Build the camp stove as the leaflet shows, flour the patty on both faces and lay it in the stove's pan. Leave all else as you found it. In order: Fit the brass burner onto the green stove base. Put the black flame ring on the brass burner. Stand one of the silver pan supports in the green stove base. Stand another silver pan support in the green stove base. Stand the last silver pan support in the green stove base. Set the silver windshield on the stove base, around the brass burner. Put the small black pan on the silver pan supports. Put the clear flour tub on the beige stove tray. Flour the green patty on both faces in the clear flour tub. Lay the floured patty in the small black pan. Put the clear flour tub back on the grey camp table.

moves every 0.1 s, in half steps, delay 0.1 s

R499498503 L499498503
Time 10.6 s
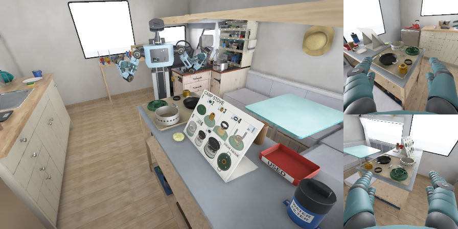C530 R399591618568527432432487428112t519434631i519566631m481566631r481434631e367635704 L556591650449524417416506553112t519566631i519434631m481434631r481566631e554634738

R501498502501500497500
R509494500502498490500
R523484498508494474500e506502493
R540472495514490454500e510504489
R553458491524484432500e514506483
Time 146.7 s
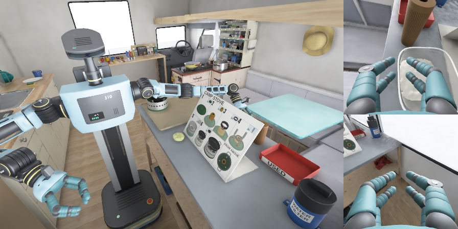C530 R426612319580553473467500405020t518482631i519519631m481518631r481482631e309589359 L605645462526570434413488453022t519519631i519481631m481481631r481519631e514602495

hold
hold
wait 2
Lt500488499i500511499m500511499r500489499
hold
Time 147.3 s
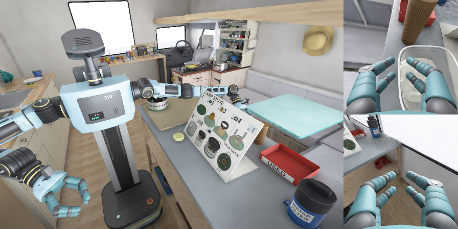C530 R426612319580553473467500405020t518482631i519519631m481518631r481482631e309589359 L605646462527570434413488452022t519519631i519481631m481481631r481519631e514602495

Li500511499m500511499r500489499
hold
Lt500498500m500504499
Lt500497501i500505499m500506499r500497500
Lt500495500i500507498m500508498r500496499
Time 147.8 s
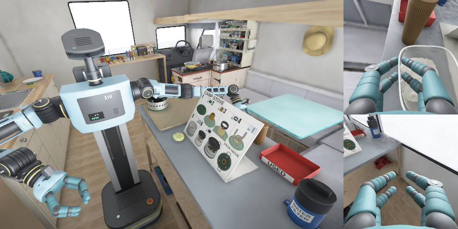C530 R426612319580553473468500405020t518482631i519519631m481518631r481482631e309589359 L605646462527570434413488452001t519508630i519491631m481491631r481508630e514602495

Lt500494499i500509497m500510497r500494498
Lt500493498i500510496m500511496r500492497
Lt500493496i500511495m500511494r500490496
Li500512494m500510494r500489495
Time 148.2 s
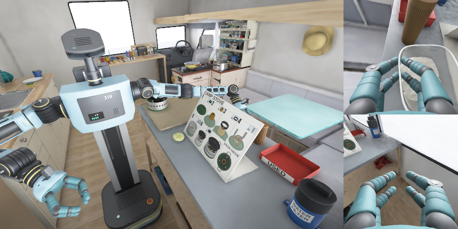C530 R425612319580553473468500405020t518482631i519519631m481518631r481482631e309589359 L605646462527570434413489452000t519507632i519492631m481493631r481508631e514602495

hold
hold
hold
R505498487 L496478502t500499500i500502499m500501500r500497499
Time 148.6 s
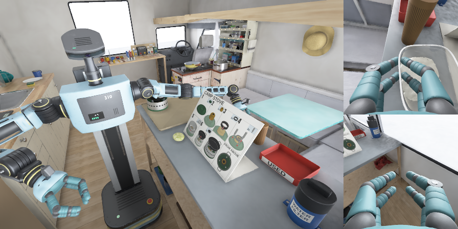C530 R426612319580553473468500405020t518482631i519519631m481518631r481482631e309589359 L605646462527570434413488452000t519507631i519493631m481493630r481508631e514602495

R513498470 L498460501t500499499i500502498m500501499r500496498
R522498451 L498444501t500498499i500503498m500502499r500495498
R526498440 L497438499t500496498i500505497m500505498r500493497
R525498443 L496438500t500494497i500506497m500507497r500492496
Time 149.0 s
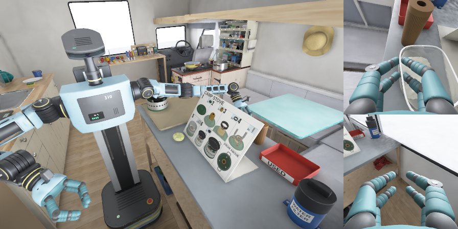C530 R428612315580554473468500405020t518482631i519519631m481518631r481482631e312589357 L606642462527571434413488452000t519509631i519492630m481491631r481508631e514601496

R521498453 L496442500t500493496i500507497m500509496r500491495
R511498471 L496458502
hold
Lt500498500i500501500m500503499r500499499
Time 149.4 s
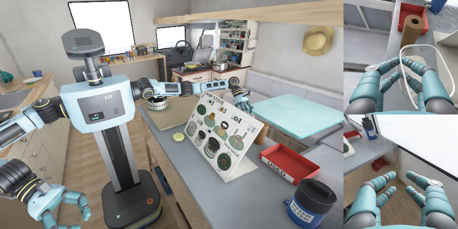C530 R432612307580554473468500405020t518482631i519519631m481518631r481482631e318591353 L606633462527571434413489452000t518508630i519493630m481492630r481507630e514599497

Lt500497501i500502501m500505499r500498500
Lt500496501i500503501m500506499r500496500
Lt500493499i500504500m500508498r500494499
Lt500491497i500506499m500510497r500491497
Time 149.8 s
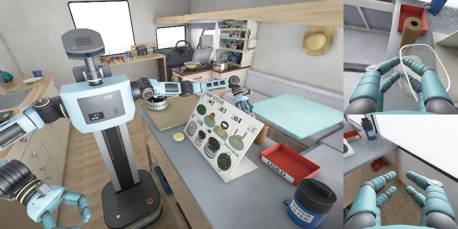C530 R432612306580553473468500405020t518482631i519519631m481518631r481482631e318591353 L606632462527571434413489452000t518509632i519492631m481491631r481509631e514599497

Lt501490494i500507497m500512495r500489495
R496500500 L494496501
hold
Lt499500498i500503497m500502497r500497497
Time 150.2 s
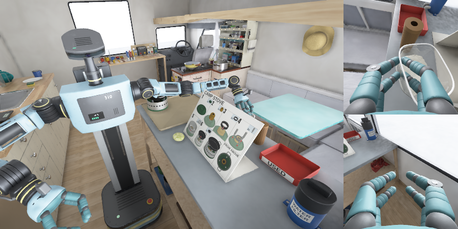C530 R432612306580553473468500405020t518482631i519519631m481518631r481482631e318591353 L606632462527571434413489452000t519507631i519492632m481492631r481508631e514599497

Lr500496496
Lt499499498i500504496
R496498502 Lt499496498i500505496m500506496r500493496
Lt500492498i500505497m500509496r500491496
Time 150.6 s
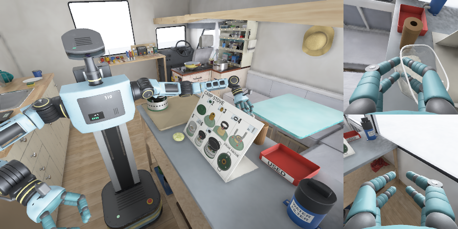C530 R432612306580553473467500405020t518482631i519519631m481518631r481482631e318591353 L605632462527571434413489452001t518510631i519493630m481491630r481509630e514599497

R496496502 L496492502t501490497i500506498m500511496r500489496
R496484502e500482500 L496482502e501478502
R496466502e500464500 L496464502e501460502
R496450502e500448500 L496446502t500499500i500503501m500504501r500498500e501446502
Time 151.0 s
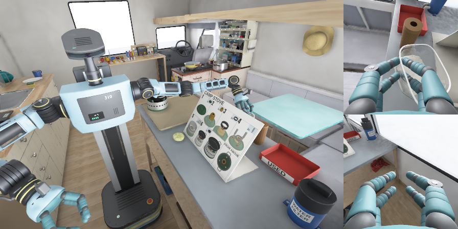C530 R432611306580554473467500405020t518482631i519519631m481518631r481482631e318590353 L605631462527571434413489452000t518507631i519492630m481492630r481507630e514598498

R496440502e502444499 L496436502i500505501m500506500r500497500e502442499
R497438499e502444499 L496436500t500498500i500507501m500508500r500496500e502442499
R497444499e502444499 L497444499t500496499i500508500m500510498r500493498e501442497
R498460501e500456500 L497460499t501493497i500508498m500511496r500490496e501456497
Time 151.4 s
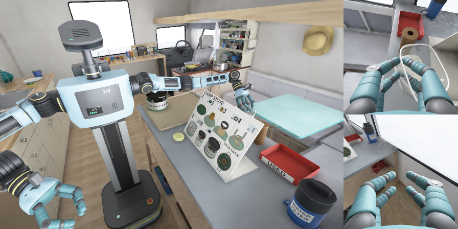C530 R432602306580553473467500405020t518482631i519519631m481518631r481482631e318581353 L605622462527570434413489452000t518510632i519493632m481492632r481509632e514589498

Lt501490494i500507495m500510494r500489494e501474497
R496492502 L496490502
hold
Lt499497499i500500497m500501497r500496497
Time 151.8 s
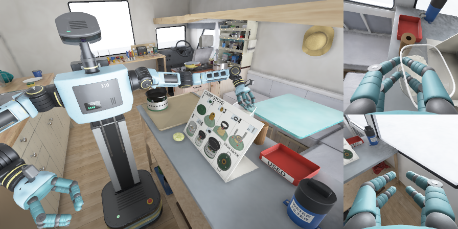C530 R432597306580553473467500405020t518482631i519519631m481518631r481482631e318576353 L605617462527571434413489452000t519508631i519494631m481493632r481508631e514584498

Lt499496500r500495497
Lt498494500i500501497m500502497r500494496
Lt499493499i500503497m500506496r500493496
Lt500492498i500506498m500510496r500492496 B497500501
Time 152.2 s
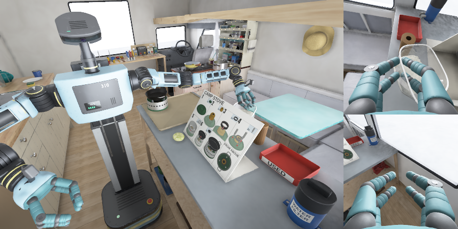C530 R432597306580553473467500405020t518482631i519519631m481518631r481482631e318576353 L605617462527571434413489452001t518508631i519491630m481490630r481508630e514584498

Lt501493496i500509498m500512496r500491496 B489500503
B479500506
Lt501501498i500504500m500504500r500499500 B469500509
Lt501501498i500506500m500506500r500498500 B461501512
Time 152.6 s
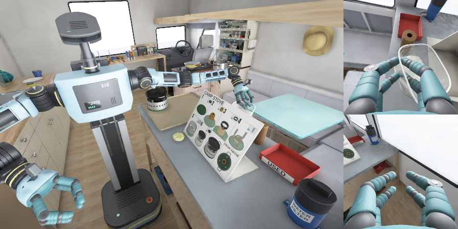C530 R431598309580554474468500405020t518482631i519519631m481518631r481482631e317575357 L604617467527571435413489452000t518506631i519491630m481491630r481507630e512584503

Li500508500m500509500r500497501 B453501515
Lt501497497i500508499r500494499 B446500517
Lt501493497m500511497r500491498 B441500518
Lt500488495i500505497m500511494r500488494 B437500519
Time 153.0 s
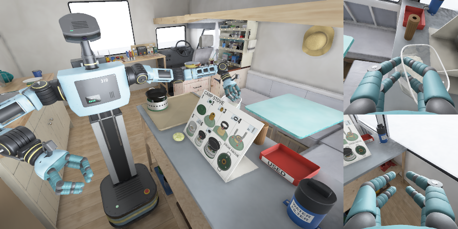C530 R429597330581554477473500404020t518482631i519519631m481518631r481482631e312575372 L594617495530571436415489448000t519511631i519495631m481493632r481510632e501584526

B434500520
B433500521
B433500521
Li500501498m500501497r500497498 B435500520
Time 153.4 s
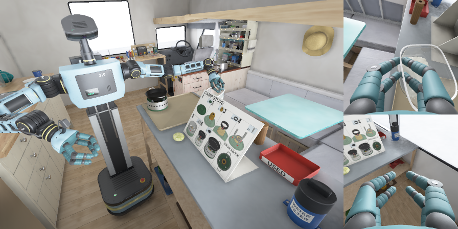C530 R423597358583553482479500402020t518482631i519519631m481518631r481482631e305576392 L578617533534570438419489443000t519508630i519493631m481493632r481508631e483584558

Li500501497m500500497r500496497 B438500519
Lr500495496 B442500518
Li500505496m500505496r500495496 B448500516
Li500508497m500509496r500495496 B455500514
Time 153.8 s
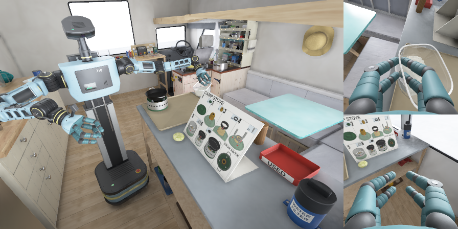C530 R416597385583553487484500401020t518482631i519519631m481518631r481482631e297576412 L560617569538570440422489438000t519506629i519490630m481489630r481507630e464584588

Li500511497m500513496r500495497 B463500511
B472500509
B482500506
Li500503500m500502500r500498501 B491500503
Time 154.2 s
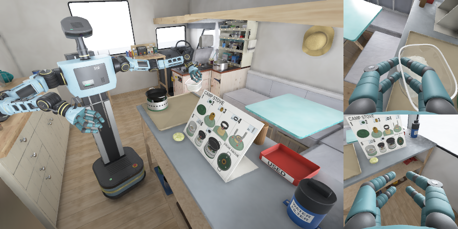C530 R411597401584553490488500401020t518482631i519519631m481518631r481482631e291576423 L548617590540570441425489435000t519506629i519492630m481492630r481508629e452584605

Li500504500m500503500r500496502
Li500506500m500505500r500493501
Li500509499m500508499r500492500
Li500511497m500511497r500491498
